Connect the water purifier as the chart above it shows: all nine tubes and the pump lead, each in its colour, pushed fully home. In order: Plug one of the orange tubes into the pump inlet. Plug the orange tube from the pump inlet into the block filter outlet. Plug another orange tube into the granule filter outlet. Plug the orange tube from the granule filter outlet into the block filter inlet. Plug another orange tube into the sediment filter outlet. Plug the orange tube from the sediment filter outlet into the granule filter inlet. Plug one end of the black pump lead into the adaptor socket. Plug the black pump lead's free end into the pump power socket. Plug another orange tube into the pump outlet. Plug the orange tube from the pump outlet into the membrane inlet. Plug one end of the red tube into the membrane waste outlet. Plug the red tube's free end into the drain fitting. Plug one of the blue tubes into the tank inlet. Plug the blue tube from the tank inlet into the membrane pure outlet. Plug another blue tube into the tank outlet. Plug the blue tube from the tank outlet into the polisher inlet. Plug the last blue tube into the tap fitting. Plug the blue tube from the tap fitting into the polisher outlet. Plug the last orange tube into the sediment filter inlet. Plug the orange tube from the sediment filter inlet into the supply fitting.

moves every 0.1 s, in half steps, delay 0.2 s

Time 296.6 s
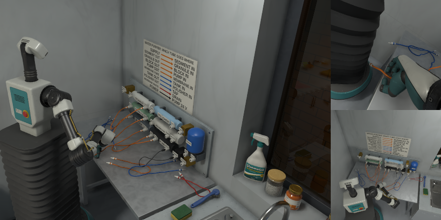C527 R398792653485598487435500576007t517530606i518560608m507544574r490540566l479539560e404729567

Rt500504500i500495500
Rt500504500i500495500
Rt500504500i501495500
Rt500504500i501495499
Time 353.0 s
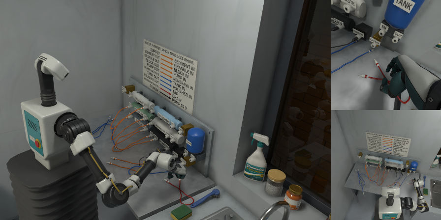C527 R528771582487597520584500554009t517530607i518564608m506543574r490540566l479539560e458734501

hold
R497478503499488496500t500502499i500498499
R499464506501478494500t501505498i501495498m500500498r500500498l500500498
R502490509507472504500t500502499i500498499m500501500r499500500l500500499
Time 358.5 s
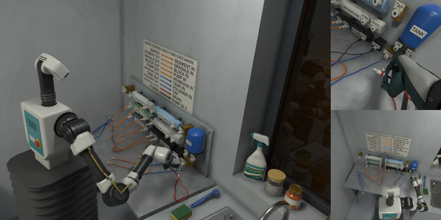C527 R518754593497598520571488570000t518537606i519553608m506545563r490543556l478542551e459734503

R485384503513544478500t501511494i502490494
R485390503526552485500
R487404503534552493500
R489412504539550498500
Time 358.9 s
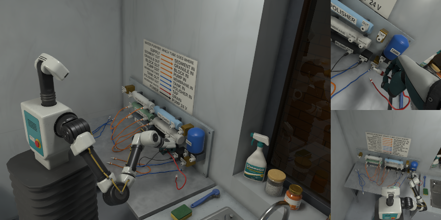C527 R516732593516594529585472545000t518537606i519553607m506545563r490543556l478542551e457738509

R491420504542548503500
R491426502546548506500
R491432504547544508500
R489432506548542513500
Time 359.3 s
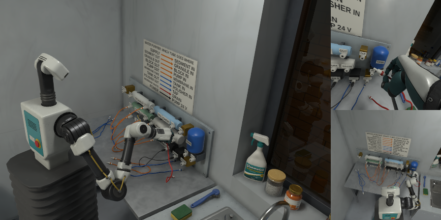C527 R515714594529582549594466502000t518537606i519553607m506545563r490543556l478542551e452746527

R489432506548540515500
R490434506548540515500
R488434508552538515500
R483432513553534518500
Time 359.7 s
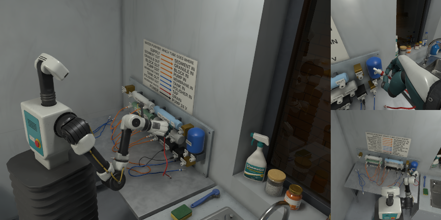C527 R514700595540565565591481463000t518537606i519553607m506545563r490543556l478542551e448747551

R473430521555522520500
R459432536557506519500
R446446552551486517500t501508496i501493496m500501500
R436464570542464513500t501505498i501496498
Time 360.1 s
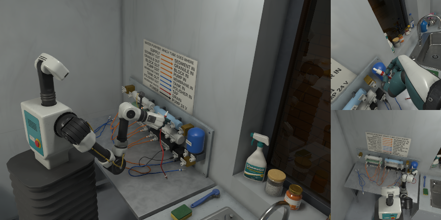C527 R509685600544540580584513448000t517537606i519553607m506545563r490543556l478542551e445739573

R433482584530450511500t501506497i501495497
R433496590520444511500t501507497i501494497
R429498593514440509500t501508496i501492496
R424492588513438507500t501510495i502492495
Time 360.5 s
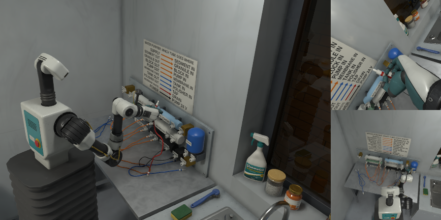C527 R494680617512521597593532481000t517537606i519553608m506545563r490543556l478542551e438738580

R415480578515438505500t501511494i502490494
R412468567516438503500t501512494
R407466568515438505500t501512494
R412474573510438512500i501489494
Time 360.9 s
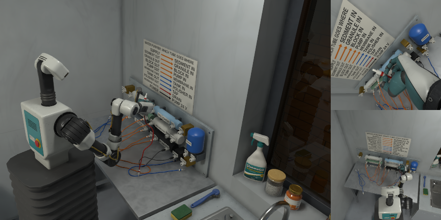C527 R476676634469510594590535526000t518537606i520553608m506545563r490543556l478542551e438738581

R419482579504436519500
R426488578499438524500
R438498570493444531500t502512493
R449512565488452538500
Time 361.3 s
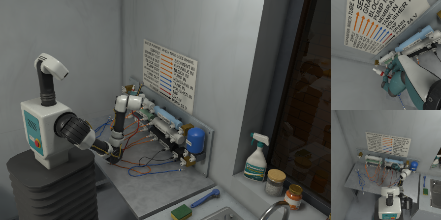C527 R456671651427498568560546566000t517537607i519553608m506545563r490543556l478542551e441734584

R483538539480474535500
R531564501473506521500
R562584470469528510500
R570584460471536502500t501509495i501492495
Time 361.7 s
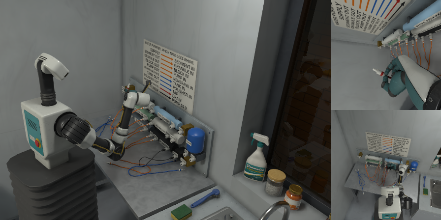C527 R454679657420490559540565565000t517537607i519553608m506545563r490543556l478542551e444733583

R568582462472534498500t501508496i501493496
R565584465475530494500t502509495i502492495
R563588467475528494500t502510494i502491494
R561588466475524494500t501509495i501492495
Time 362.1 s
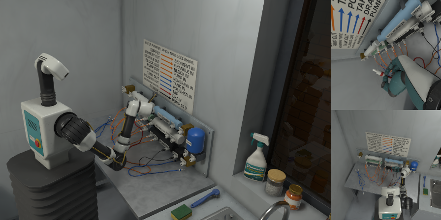C527 R470698649437504577553575539000t517537607i519553608m506545563r490543556l478542551e446740570

R557590463474524496500t501510494i500491494
R550590460473526500500t501509495i501492495
R539594453474530507500t502510495i502491495
R530596449475536511500t501511494i501490494
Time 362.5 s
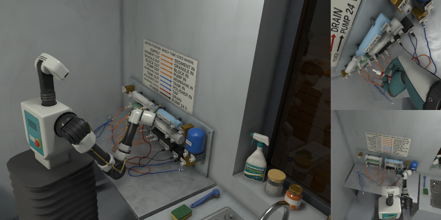C527 R485721640454523586559580510000t517537607i519553608m506545563r490543556l478542551e446745560

R524596448474542517500t502512493i502489493
R521598451474546525500
R534588477478544528500
R561574513478538526500
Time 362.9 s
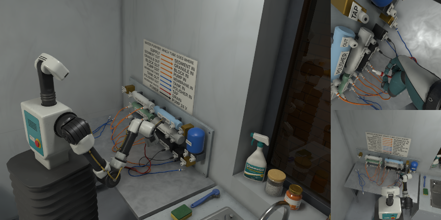C527 R492743630478534591544587478000t517537607i520553608m506545563r490543556l478542551e439751551

R570550536481526520500t501511494i501490494
R555530537487516514500t502512493i502489493
R537514527492508507500
R523500517
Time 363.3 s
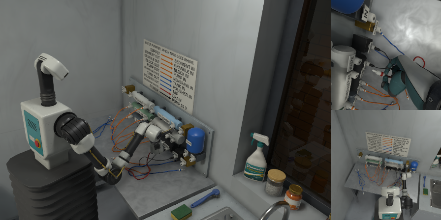C527 R506754636488542590527588462000t517537607i520553608m506545563r490543556l478542551e444747558

R512494509t502511494i502491494
R507494506t501507496i501494496
Rt501506497i501495497
hold
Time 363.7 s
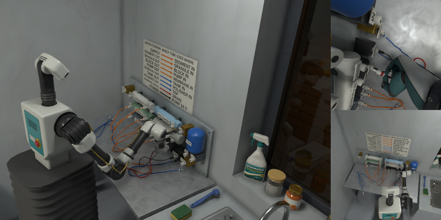C527 R509754638488543590527588461000t517537607i519553608m506545563r490543556l478542551e447744561

Ri501494497
hold
hold
hold
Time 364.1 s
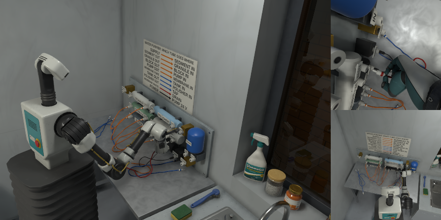C527 R509754638488543590527588461000t517537607i519554608m506545563r490543556l478542551e447744561

hold
hold
R496496499
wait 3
R499504512
R501510525
R506504522
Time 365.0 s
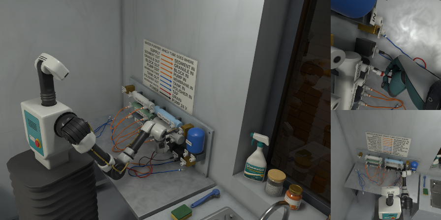C527 R509754639488543590527588461000t517537607i519554608m506545563r490543556l478542551e447744562

R512496513
R513494507
R509494504
R505494503
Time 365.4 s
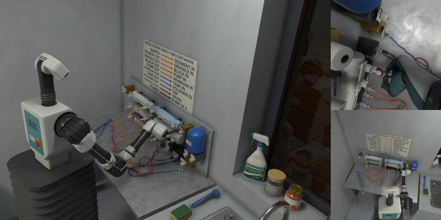C527 R511755642488543590527588461000t517537607i519554608m506545563r490543556l478542551e448742565

R505492503t501507496
R505494503t502508496i502492496
R503496503t502509495i502491495
Rt502510494i502490494
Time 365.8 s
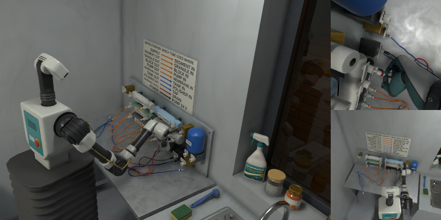C527 R512755643488543590527588461000t517537607i519554608m506545563r490543556l478542551e449741566

Rt501512493i500489493
Rt502513493
Ri502489493
hold
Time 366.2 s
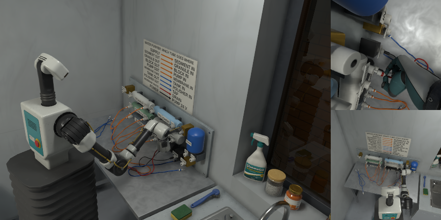C527 R512755643488543589526588461000t517537607i521554608m506545563r490543556l478542551e449741566

hold
hold
R502492500
R504490499
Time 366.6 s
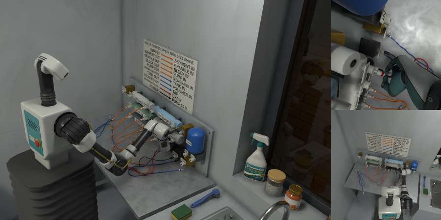C527 R512755643488543590526588461000t517537607i520553608m506545563r490543556l478542551e449741566

R505486495
R506482493
R508482493
R510482494
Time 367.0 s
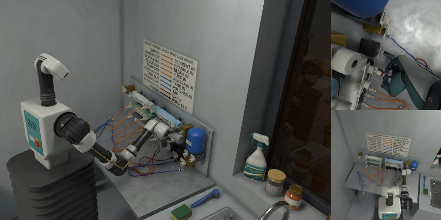C527 R513754642488543589526588461000t517537607i520554608m506545563r490543556l478542551e450741565

R509484498
R508488502
R507492508i502488493
R508492510
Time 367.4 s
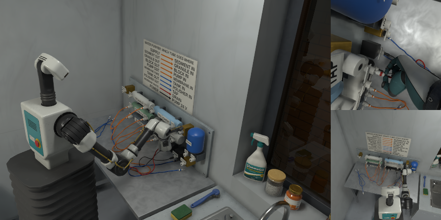C527 R514753641488543589526588461000t517538607i520553608m506545563r490543556l478542551e451740565

R510488512
R512486513
R516484510
R521484509
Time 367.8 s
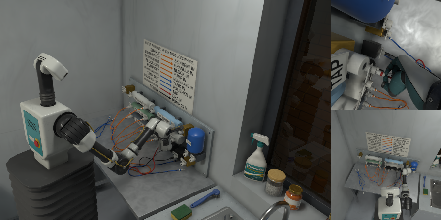C527 R514752642488543589526588461000t516538607i519554609m506545563r490543556l478542551e452739566

R525488507
R525492507
R521494509
R512496509
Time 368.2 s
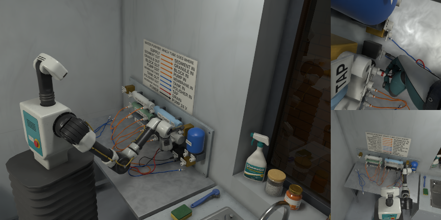C527 R516752642488543589526588461000t514538607i518555610m506545563r490543556l478542551e453738566

R503494505
R498494502
R494494499
R492494498
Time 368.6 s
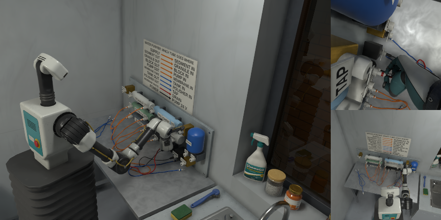C527 R516752642488543590526588461000t514538607i518555610m506545563r490543556l478542551e453739566

hold
hold
R500492500t505511494i503488492
R503494503t505512493i503487491
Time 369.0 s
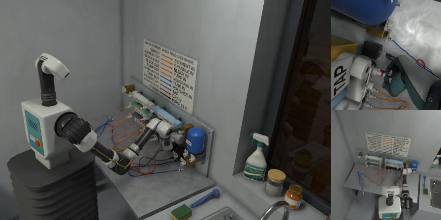C527 R516752642488543590526588461000t514538607i518554610m506545563r490543556l478542551e452739566

hold
hold
hold
Rt505510494i503488492m500499501
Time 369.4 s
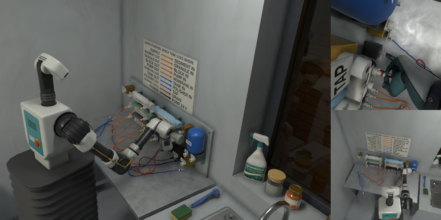C527 R516752642488543589526588461000t514539607i519554610m506545563r490543556l478542551e452739566

Rt504504497i501496495m500499504r500500503l500499501
Rt504496500i500504498m500499508r500496506l501498506
Rt503494501i499507498m500499509r500498505l500498505
Rt503494501i500506499l500499503
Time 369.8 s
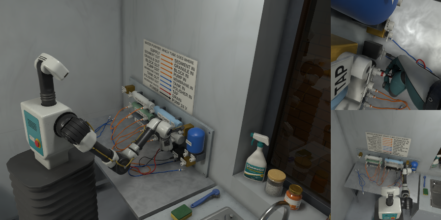C527 R516752642488543590526588461000t515537606i518557609m507544567r490542559l478540553e452739566

Rr500500502l500500502
Rt500499499i500501500m500500502r500500502
Rr500500502l501500502
R492488492503500497500r500500502
R485474476504498491500r500500502l500500502
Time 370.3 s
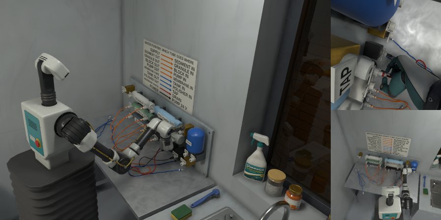C527 R517752642488543590527588461006t518532606i518562607m507543574r490541563l478539558e453739566

R471466455507490479500l500500501
R457464435509480467500
R450470430509468461500
R450482438505460458500
